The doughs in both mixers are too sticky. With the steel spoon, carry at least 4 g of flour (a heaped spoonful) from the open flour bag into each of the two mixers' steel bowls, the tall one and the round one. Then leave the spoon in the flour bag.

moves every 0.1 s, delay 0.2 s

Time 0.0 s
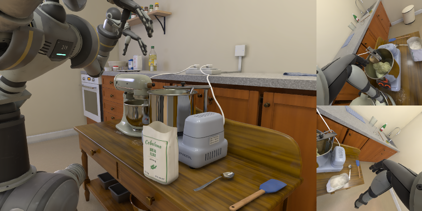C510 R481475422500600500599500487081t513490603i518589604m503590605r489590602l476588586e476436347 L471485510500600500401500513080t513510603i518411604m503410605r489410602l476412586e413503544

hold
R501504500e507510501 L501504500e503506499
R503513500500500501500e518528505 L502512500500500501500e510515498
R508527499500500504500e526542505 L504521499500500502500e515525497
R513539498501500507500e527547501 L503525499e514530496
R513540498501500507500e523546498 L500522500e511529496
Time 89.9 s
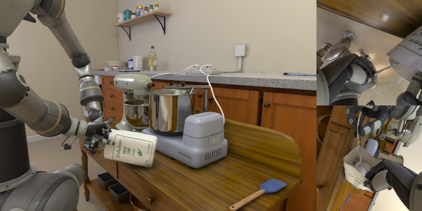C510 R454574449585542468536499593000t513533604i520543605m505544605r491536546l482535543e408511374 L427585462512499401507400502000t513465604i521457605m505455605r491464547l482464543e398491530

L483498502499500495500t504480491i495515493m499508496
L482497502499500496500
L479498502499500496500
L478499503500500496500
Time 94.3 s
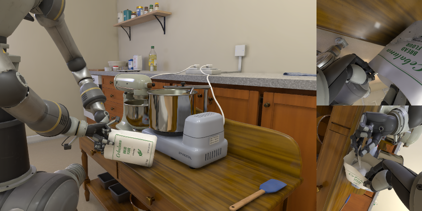C510 R454574449585542468536499593000t513533604i520543605m505544605r491536546l482535543e408511374 L440585460517500401496400500000t513465604i520456606m505456605r491464547l482464543e394496526

L489500501
L490499502500500498500
L488499502500500497500
L487499501499500497500
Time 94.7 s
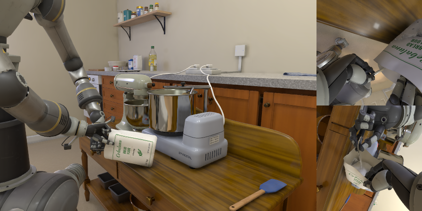C510 R454574449585542468536499593000t513533604i520543605m505544605r491536546l482535543e408511374 L436585461518499402493400499000t513465604i520456606m505456605r491464547l482464543e390496527

L487499501499500498500
L487498501500500498500
L487498501500500497500
L486499502499500497500
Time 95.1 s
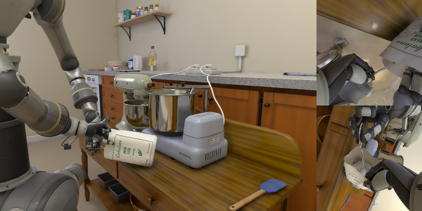C510 R454574449585542468536499593000t513533604i520543605m505544605r491536546l482535543e408511374 L430584461518498402489401500000t513465604i520456606m505456605r491464547l482464543e384495527

L484499502499500497500
L483499502500500497500
L482500501500500498500e489497501
L481500502500500498500e488497501
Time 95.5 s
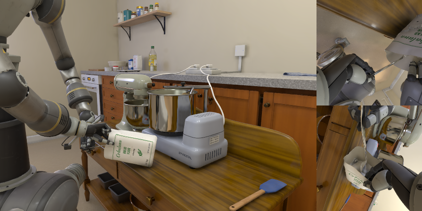C510 R454574449585542468536499593000t513533604i520543605m505544605r491536546l482535543e408511374 L423583462517497402485401501000t513465604i520456606m505456605r491464547l482464543e378494528

L481500503500500498500e482499498
L482500502499500498500e480500495
L487499501499500498500e484500495
L492500500e489500497
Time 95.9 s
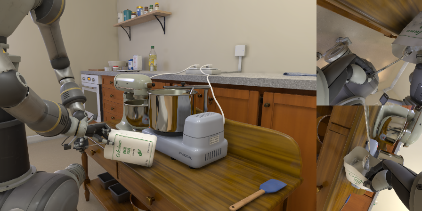C510 R454574449585542468536499593000t513533604i520543605m505544605r491536546l482535543e408511374 L415583463517496402482402501000t513465604i520456606m505456605r491464547l482464543e371494527

Le495501498
L499500500
hold
hold
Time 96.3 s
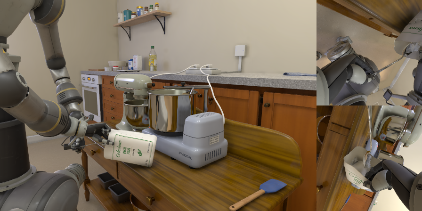C510 R454574449585542468536499593000t513533604i520543605m505544605r491536546l482535543e408511374 L413583463517495402481402501000t513465604i520456606m505456605r491464547l482464543e369494526

hold
hold
hold
hold
